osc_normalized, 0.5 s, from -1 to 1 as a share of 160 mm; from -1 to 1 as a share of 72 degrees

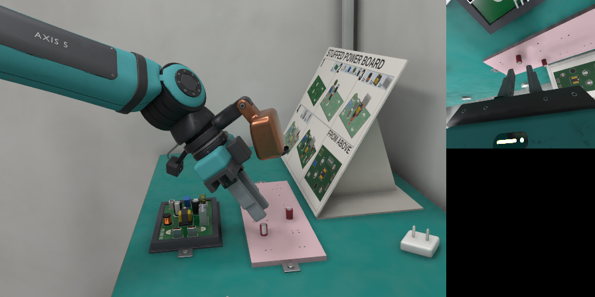R 713 48 56, 44 -34 -83, 61 79 0, 25. Camera 430 -477 344, 38 88 -29, 90 -42 -8

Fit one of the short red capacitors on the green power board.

[-0.002, -0.003, -0.136, 0.000, 0.000, 0.000, 0.55]
